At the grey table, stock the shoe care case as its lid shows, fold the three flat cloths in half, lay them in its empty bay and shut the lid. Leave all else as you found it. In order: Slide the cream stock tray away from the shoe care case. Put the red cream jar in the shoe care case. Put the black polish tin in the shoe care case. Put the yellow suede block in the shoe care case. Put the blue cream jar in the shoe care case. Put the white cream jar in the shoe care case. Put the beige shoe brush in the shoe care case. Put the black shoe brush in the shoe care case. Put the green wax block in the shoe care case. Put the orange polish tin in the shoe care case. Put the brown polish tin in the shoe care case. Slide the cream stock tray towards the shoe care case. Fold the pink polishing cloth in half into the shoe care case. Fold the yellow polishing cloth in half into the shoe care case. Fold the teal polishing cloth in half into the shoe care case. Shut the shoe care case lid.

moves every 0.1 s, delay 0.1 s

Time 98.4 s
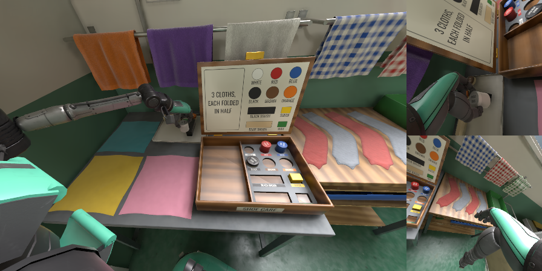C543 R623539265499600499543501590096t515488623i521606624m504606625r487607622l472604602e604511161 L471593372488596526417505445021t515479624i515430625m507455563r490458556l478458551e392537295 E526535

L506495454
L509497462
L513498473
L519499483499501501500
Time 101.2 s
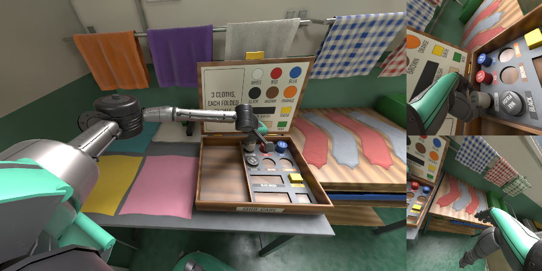C543 R623539265499600499543501590096t515488623i521606624m504606625r487607622l472604602e604511161 L545606353489596525412503452021t515479624i515430625m507455563r490458556l478458551e445546322 E526535

hold
L500500500
L499502499
L499504499
L499505500
L500505500
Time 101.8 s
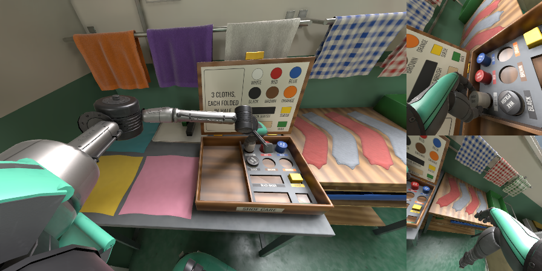C543 R623539265499600499543501590096t515488623i521606624m504606625r487607622l472604602e604511161 L544607353489596525412503452021t515479624i515430625m507455563r490458556l478458551e444547322 E526535

L500505500
L500505500
L500505500
L500505499
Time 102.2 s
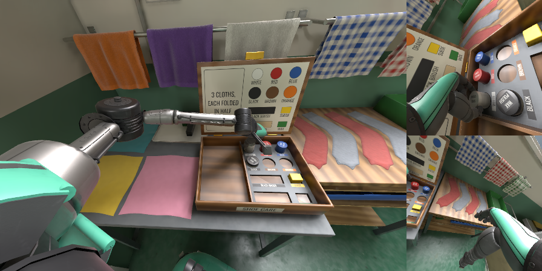C543 R623539265499600499543501590096t515488623i521606624m504606625r487607622l472604602e604511161 L544609353489596525412503452021t515479624i515430625m507455563r490458556l478458551e445548322 E526535

L500505499
L500503500
hold
L500500500
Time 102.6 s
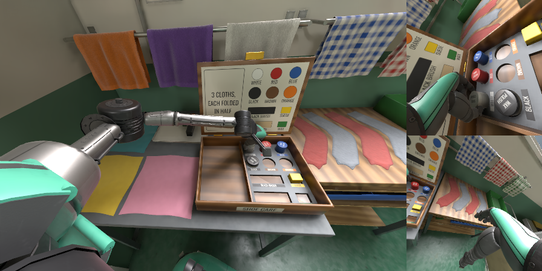C543 R623539265499600499543501590096t515488623i521606624m504606625r487607622l472604602e604511161 L545611353490596525412503452021t515479624i515430625m507455563r490458556l478458551e445549322 E526535

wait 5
Lt501488498i501511498
Lt500499500i500501500
Lt500501500i500499500
Lt500502500i500499500
Lt500502500i500498500
Lt500502500i500498500
Lt500504500i500494500m500501504r500501502l500501501
Lt500503500i500495500m500502507r500502506l501502505
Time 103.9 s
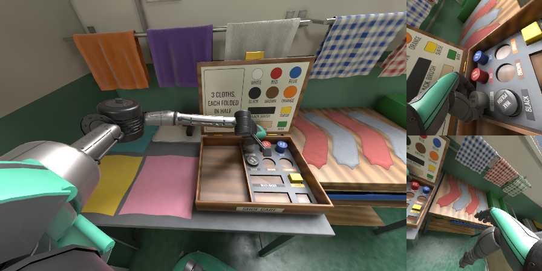C543 R623539265499600499543501590096t515488623i521606624m504606625r487607622l472604602e604511161 L544611353489596525412503452026t515482624i515426626m507455563r490458556l478458551e445549322 E526535

Lt500502500m500502508l500501503
Lm500500506l500501502
Lm500499505r500500502l501502503
Lr500500502l501502503
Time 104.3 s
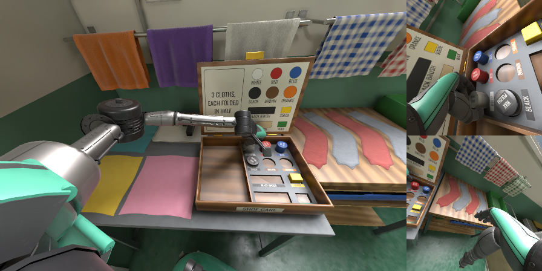C543 R623539265499600499543501590096t515488623i521606624m504606625r487607622l472604602e604511161 L544611353489596525412503452030t515485624i515422626m507457571r490460562l478460555e445549322 E526535

hold
Lr500500502l500500502
Lr500500502
L499497500
L499491500r500500501l501499501
L500484500r500500501
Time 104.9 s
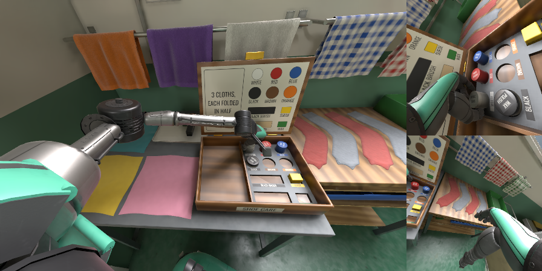C543 R623539265499600499543501590096t515488623i521606624m504606625r487607622l472604602e604511161 L544610353489596525412503452031t515485624i515422626m507456574r490460565l478462559e445549322 E526535

L500479499
L499479498500499500500
L496483498500498500500
L489488496500497499500
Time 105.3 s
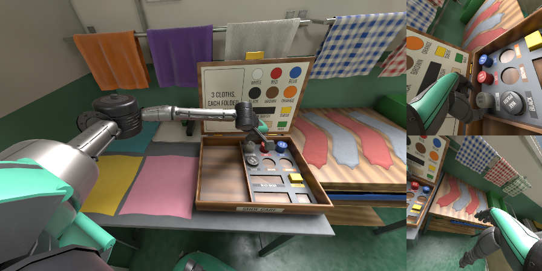C543 R623539265499600499543501590096t515488623i521606624m504606625r487607622l472604602e604511161 L544603352490596525413503451031t515485624i515422626m507456574r490460566l479461560e444546322 E526535

L479491492500496499500
L469492489500495499500
L460493486500495499500
L454494486500495499500t500501500i500499500e456494489
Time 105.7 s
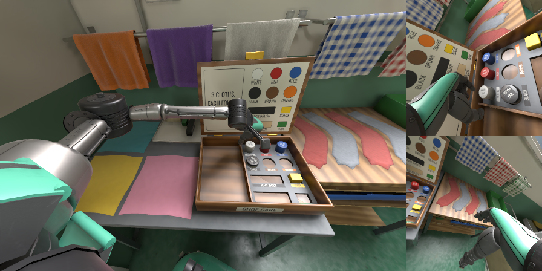C543 R623539265499600499543501590096t515488623i521606624m504606625r487607622l472604602e604511161 L536598349490596525416505447031t515485624i515422626m507456574r490460566l479461560e436545321 E526535

L450496487499495499500e453492485
L450497489499495499500
L452498492499495499500
L454499497500495499500i500499500
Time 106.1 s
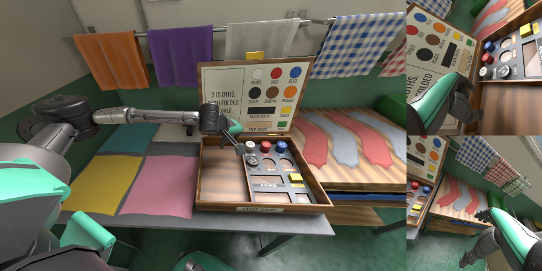C543 R623539265499600499543501590096t515488623i521606624m504606625r487607622l472604602e604511161 L516596344490597524420507441032t515485624i515421626m507456574r490460566l479461560e416542315 E526535

L456500501500494499500
L457500504499494499500
L457501505499494498500
L456502506499494498500
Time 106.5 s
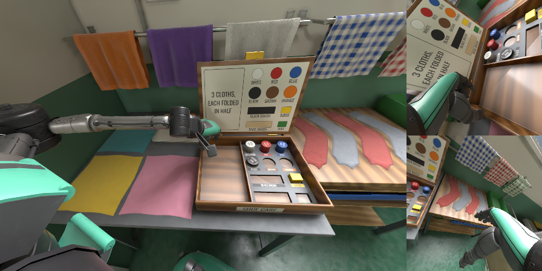C543 R623539265499600499543501590096t515488623i521606624m504606625r487607622l472604602e604511161 L497596343490597523425508434032t515485624i515421626m507456574r490460566l479461560e400540304 E526535

L455502506500493498500
L455501507500493499500
L456502508500494499500
L458502509500494498500t500501500
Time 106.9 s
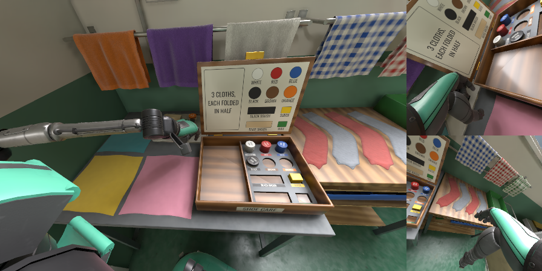C543 R623539265499600499543501590096t515488623i521606624m504606625r487607622l472604602e604511161 L478597346491597522432510427032t515485624i515420626m507456574r490460566l479461560e387537289 E526535

L460502510499493498500
L464502510499493498500
L468503510500494498500e492499479
L471504512500493498500
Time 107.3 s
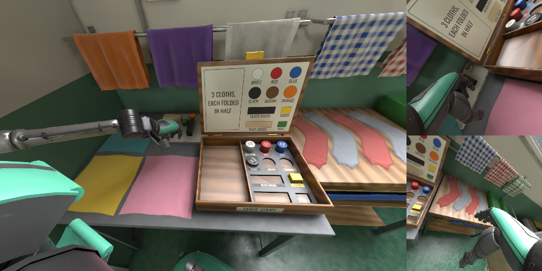C543 R623539265499600499543501590096t515488623i521606624m504606625r487607622l472604602e604511161 L461597350492598521440512421033t515486624i515420626m507456574r490460566l479461560e381533277 E526535

L474504515500491498500
L476505520500490498500
L477506527500489497500
L479508534499489497500
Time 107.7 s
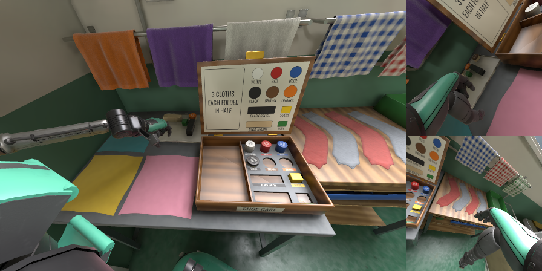C543 R622539265499600499543501590096t515488623i521606624m504606625r487607622l472604602e604511161 L450599356493598520450514414033t515486624i515420626m507456574r490460566l479461560e379533272 E526535

L481509540499489497500
L484508543500489497500
L487508545501489497500
L491507544501490497500
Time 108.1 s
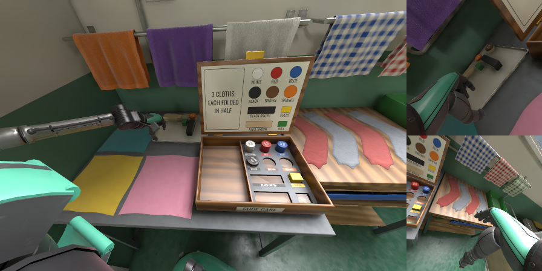C543 R622539265499600499543501590096t515488623i521606624m504606625r487607622l472604602e604511161 L441603372495598517465514407033t515486624i515420626m507456574r490460566l479461560e382535280 E526535

L496506542500491497500
L501504542500493498500
L505503545
L509502546e527505532
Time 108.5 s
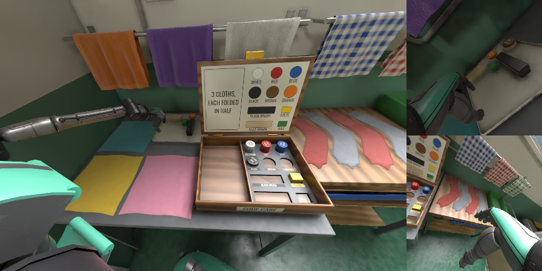C543 R622539265499600499543501590096t515488623i521606624m504606625r487607622l472604602e604511161 L439606390497599516478515404033t515486624i515420626m507456574r490460566l479461560e389538292 E526535

L511502546
L511501545
L510503538
L509505530
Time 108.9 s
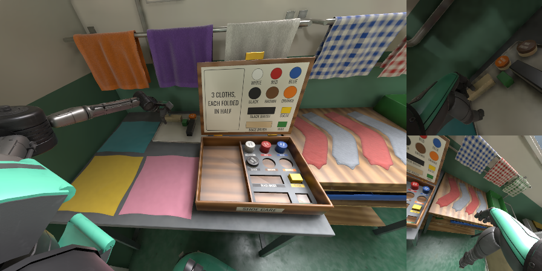C543 R623539265499600499543501590096t515488623i521606624m504606625r487607622l472604602e604511161 L443608410497599516479515403033t515486624i515420626m507456574r490460566l479461560e402542306 E526535

L506510521
L503513513
L501513506
L500511502
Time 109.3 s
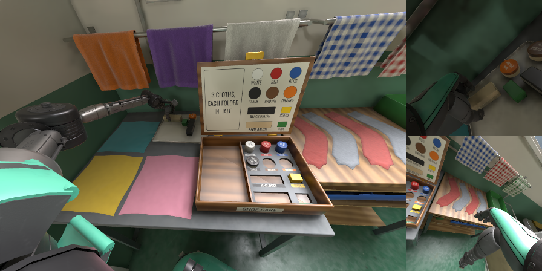C543 R623539265499600499543501590096t515488623i521606624m504606625r487607622l472604602e604511161 L445611420497599516479515403033t515486624i515420626m507456574r490460566l479461560e412545313 E526535

L500505501
hold
hold
hold
hold
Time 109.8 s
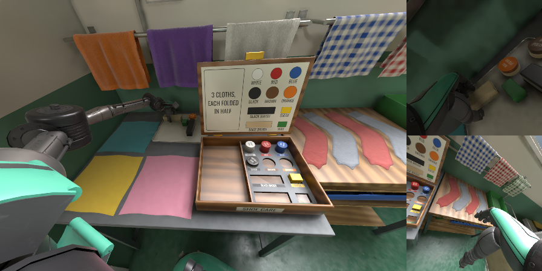C543 R623539265499600499543501590096t515488623i521606624m504606625r487607622l472604602e604511161 L445614420497599517479516404033t515486624i515420626m507456574r490460566l479461560e413546313 E526535

hold
L501501500500498500500t501497500i501503500
L501501501500497500500t501490499i501510499m500500498r500499498l500500498
L502501501500497500500t500496500i500504500m500500501r500499500l499500500
L501501500500497500500t500492499i500507499m500501500r500500499l500500499
